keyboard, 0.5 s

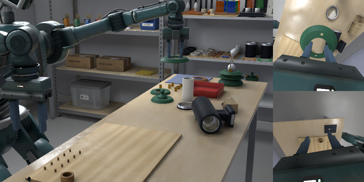R -263 323 853, 0 100 0, -97 0 26, 61. L 164 281 1587, 0 100 0, 100 0 -3, 39. Base. Camera 1311, 0 27 96, 100 1 0

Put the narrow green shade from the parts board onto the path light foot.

L> z4 B -4 21 -0.4
